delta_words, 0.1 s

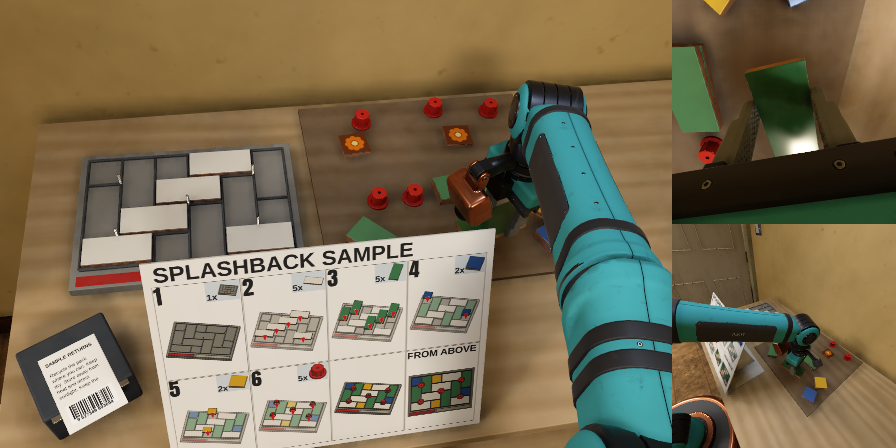R 317 807 618, 0 100 0, 43 0 -90, 49. Base. Camera 884, 5 81 59, 100 -6 0

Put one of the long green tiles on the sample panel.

R left 15 up 11 away 1 ccw 2 close 9 B500500500
